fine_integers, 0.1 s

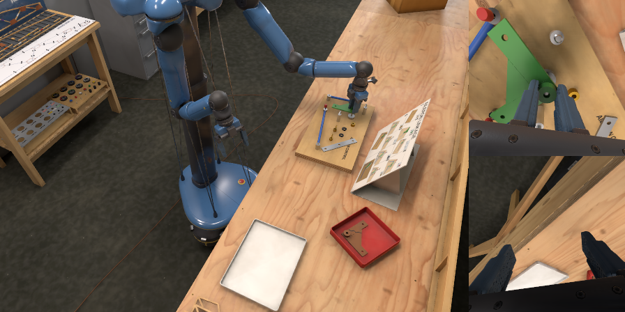R 411 -215 169, 35 0 -94, 28 95 10, 94. L 597 410 89, 0 0 -100, 89 -46 0, 25. Base. Camera 1172 -944 1286, -49 46 -74, 72 70 -3
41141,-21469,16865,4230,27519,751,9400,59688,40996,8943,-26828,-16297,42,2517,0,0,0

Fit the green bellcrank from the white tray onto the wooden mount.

41144,-21480,16862,4232,27521,757,9400,59684,40954,8418,-26821,-16295,42,21,1,2,-2
